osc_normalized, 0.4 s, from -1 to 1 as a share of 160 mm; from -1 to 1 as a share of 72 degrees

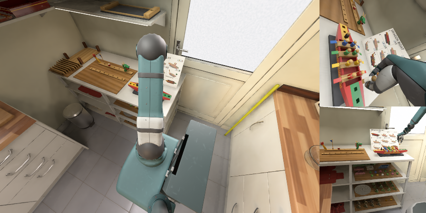R 273 -515 989, -14 -10 -98, 58 -82 0, 7, tips 15 31 124, 15 60 126, 6 45 63. Base. Head -65 55. Camera -32 107 1670, 24 -52 -82, -91 -42 0

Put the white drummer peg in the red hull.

[0.000, 0.000, 0.000, 0.000, 0.000, 0.000, 1.00, 0.000, 0.000, 0.000, 0.000, 0.000, 0.000, 0.000, 0.000, 0.000, -0.150, 0.000, 0.000, 0.000, 0.000]
